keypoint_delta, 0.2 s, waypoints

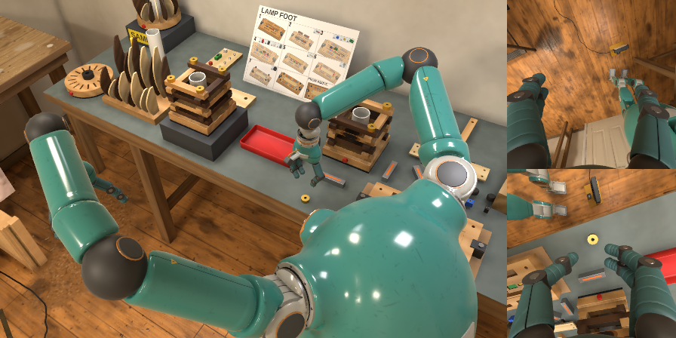R 103 998 905, 0 100 0, -67 0 75, 38, tips 0 -28 146, 12 27 146, -12 27 146. L -391 754 601, 0 100 1, 84 -1 54, 126, tips 0 75 145, 12 -74 147, -12 -74 147. Base. Camera 1112, -4 73 69, 100 5 0

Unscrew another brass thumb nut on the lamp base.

R502447502480500492521500507t500500500i500499500m500499500 L500501500 B500500500
